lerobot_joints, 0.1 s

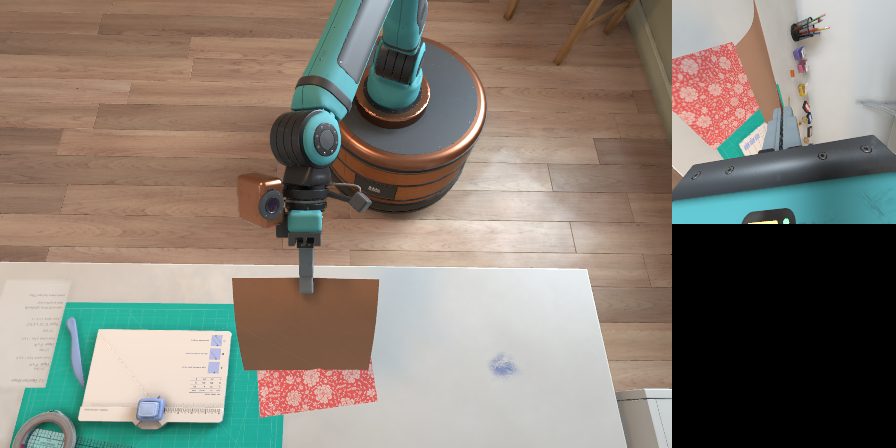R joints -44 11 89 38 30 44, 651 659 1037, 35 76 -54, 23 49 84, 2. Camera 708 851 1730, -19 -35 -92, -90 43 2
{"j1.pos": -43.7, "j2.pos": 10.9, "j3.pos": 89.3, "j4.pos": 38.0, "j5.pos": 30.0, "j6.pos": 44.0, "grip.pos": 1}

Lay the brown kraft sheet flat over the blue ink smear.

{"j1.pos": -48.9, "j2.pos": 9.9, "j3.pos": 90.9, "j4.pos": 32.2, "j5.pos": 26.8, "j6.pos": 51.8, "grip.pos": 0}
